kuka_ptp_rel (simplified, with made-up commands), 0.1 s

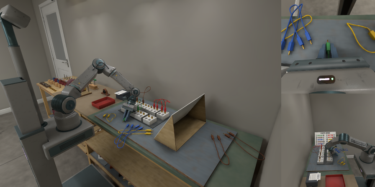R joints -17 58 -49 103 21 70 -48, 409 -170 28, -61 -6 -79, -10 100 0, 16. Torso joints 489. Base. Camera -227 -967 629, 67 65 -36, 68 -73 -4

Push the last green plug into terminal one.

GRIP(0.0)
